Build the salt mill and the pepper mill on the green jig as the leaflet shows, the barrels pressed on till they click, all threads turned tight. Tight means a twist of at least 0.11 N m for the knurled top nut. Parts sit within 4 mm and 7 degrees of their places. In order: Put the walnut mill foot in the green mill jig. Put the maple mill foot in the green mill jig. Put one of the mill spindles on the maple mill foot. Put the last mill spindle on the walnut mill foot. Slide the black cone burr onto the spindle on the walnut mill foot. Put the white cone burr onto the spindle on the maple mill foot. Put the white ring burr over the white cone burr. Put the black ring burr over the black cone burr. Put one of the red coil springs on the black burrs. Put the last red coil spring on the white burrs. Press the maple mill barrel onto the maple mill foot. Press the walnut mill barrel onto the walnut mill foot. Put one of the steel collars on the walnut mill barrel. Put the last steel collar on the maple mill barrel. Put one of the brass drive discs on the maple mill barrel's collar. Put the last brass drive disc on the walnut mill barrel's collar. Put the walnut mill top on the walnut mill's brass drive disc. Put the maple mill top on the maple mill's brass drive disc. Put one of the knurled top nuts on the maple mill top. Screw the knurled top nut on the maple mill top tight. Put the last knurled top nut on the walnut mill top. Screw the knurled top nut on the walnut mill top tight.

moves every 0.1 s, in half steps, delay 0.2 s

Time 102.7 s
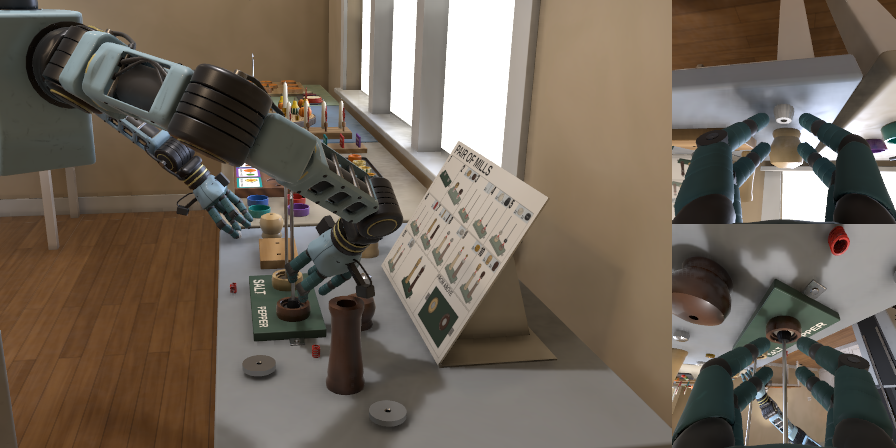C518 R490612520455574550425500434027t518478632i519521631m481521631r481479631e468531446 L446627640564576502497500600030t519523631i519477631m481477631r481523631e347542650

hold
Lt500488500i500512500m500512500r500487500
hold
Lt500498499i500503499m500503499r500496499
Lt500496498i500508497m500507497r500493497
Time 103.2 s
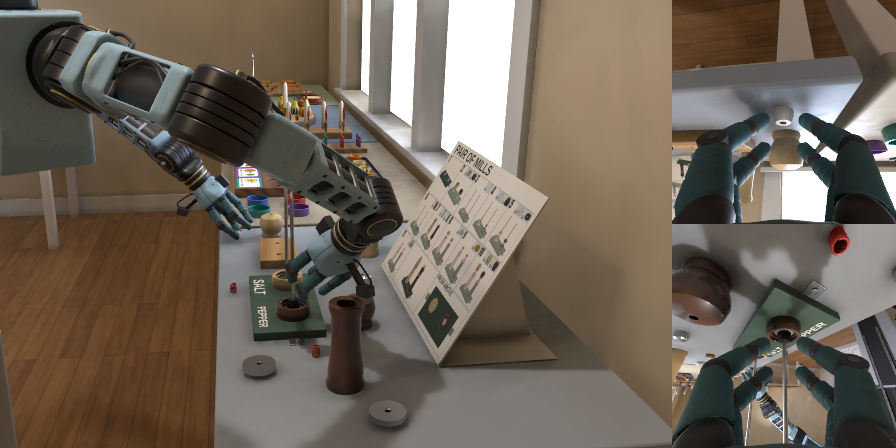C518 R490612520455574550425500434027t518478632i519521631m481521631r481479631e468531446 L446627641564577502497500600026t519521631i519479631m481479631r481521632e347542650

Lt500494497i500511496m500508496r500492496
Lt500493498m500509497r500491497
hold
hold
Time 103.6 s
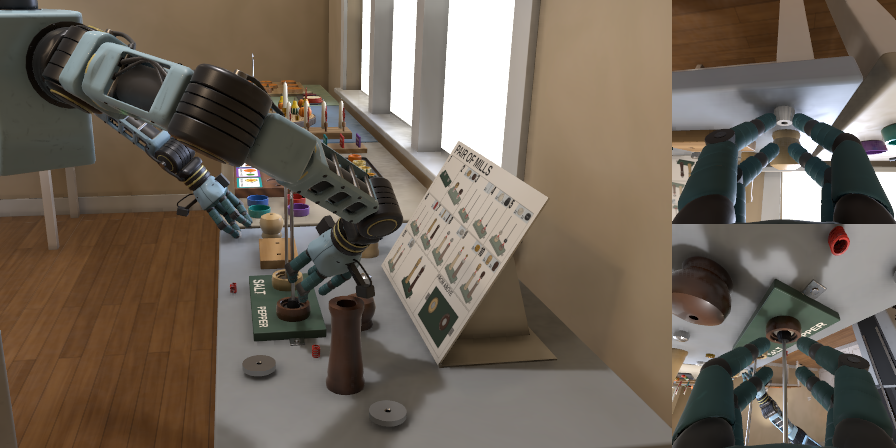C518 R490612520455574550425500434027t518478632i519521631m481521631r481479631e468531446 L446627641564577502496500600013t519515631i519486630m481489629r481511629e347542650

R496494499498500499500 L498498499t500494498
R495486496497500497500 L498494499
R492466491492500493500 L498486499
R491438484486500487500 L496474499
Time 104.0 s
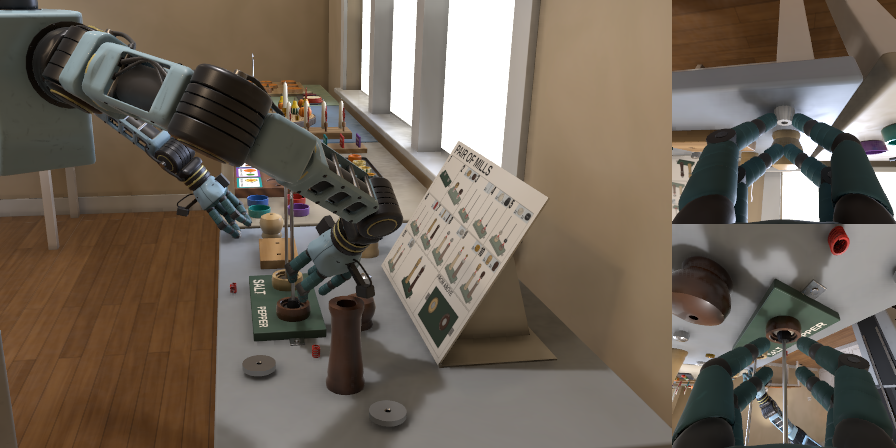C518 R490612520455574550425500434027t518478632i519521631m481521631r481479631e468531446 L446627641564577502496500600013t519515631i519486631m481493628r481507628e347542650

R486410478477500480500 L496458499
R484390473472500476500 L498440499500500500500
R483378471469500473500 L498426499e489458509
R483372469467500472500 L498418499e489452509
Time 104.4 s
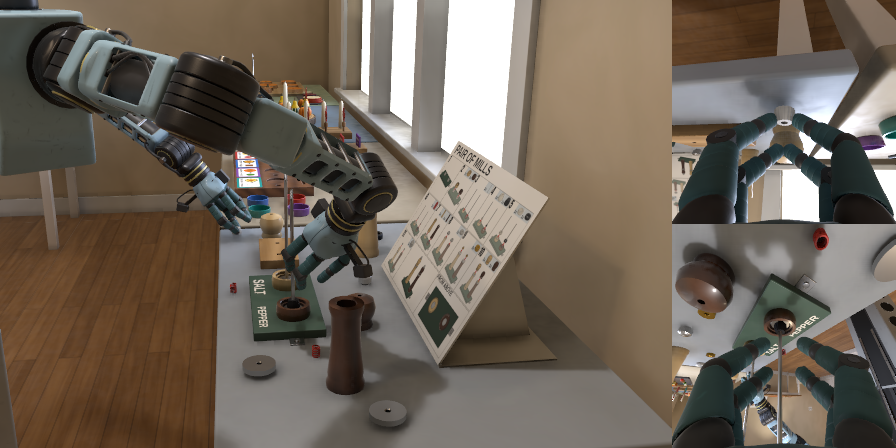C518 R489602517462582543425500434026t518478632i519521631m481521631r481479631e463524439 L446623640564577502496500600013t519515631i519486631m481493628r481507628e346539651

R484372471467500472500 L498424499
R486370472467500472500 L498444499
R486370474467500474500 L498464499
R485370476467500474500
